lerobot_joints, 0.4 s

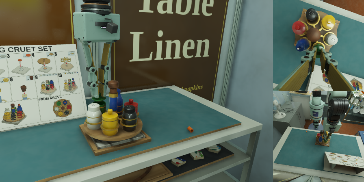R joints -17 40 92 0 48 7, 826 241 157, 0 0 -100, -17 98 0, 13. Torso joints 161. Camera 174 451 381, 83 -45 -32, -47 -88 3
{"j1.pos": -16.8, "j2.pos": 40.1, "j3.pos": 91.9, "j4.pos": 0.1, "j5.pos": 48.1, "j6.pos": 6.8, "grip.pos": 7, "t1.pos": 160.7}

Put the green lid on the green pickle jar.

{"j1.pos": -16.7, "j2.pos": 40.7, "j3.pos": 91.5, "j4.pos": 0.4, "j5.pos": 48.5, "j6.pos": 6.5, "grip.pos": 5, "t1.pos": 160.8}
